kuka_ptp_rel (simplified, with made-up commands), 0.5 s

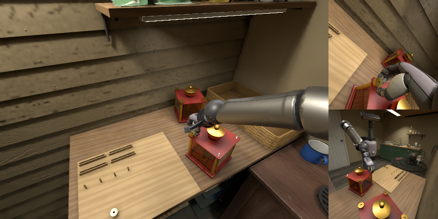R joints 148 24 19 105 -66 -22 41, 549 -129 155, -2 0 -100, 98 19 -2, 15, tips 5 25 103, 20 55 105, 4 50 104, -8 35 47. Torso joints 737. Base. Camera 138 -4 593, 79 -2 -61, -2 -100 0

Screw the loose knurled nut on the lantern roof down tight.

PTP_REL {A1 -0.01, A2 0.33, A3 0.12, A4 -0.15, A5 0.18, A6 -0.26, A7 -0.44}
GRIP(35.7)
SET_thumb({thumb_x 7.0, thumb_y -9.8, thumb_z 1.6})
SET_index({index_x 0.1, index_y 5.8, index_z 0.0})
SET_middle({middle_x 0.9, middle_y 11.3, middle_z 1.1})
SET_ring({ring_x 0.2, ring_y -2.0, ring_z 7.6})
